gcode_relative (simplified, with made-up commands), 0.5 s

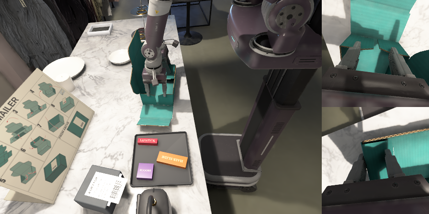R 419 -69 72, -28 2 -96, 2 100 1, 42. L 455 138 88, 2 -1 -100, 100 -1 2, 63. Base. Camera 325 761 663, 13 -68 -73, -99 -10 -8

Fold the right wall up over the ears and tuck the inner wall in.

T1 G91 G1 X0.7 Y-0.9 Z-4.6 A-0.4 B1.6 C0.5 S41.9
T2 G91 G1 X0.0 Y0.0 Z0.0 A0.0 B0.0 C0.0 S64.0
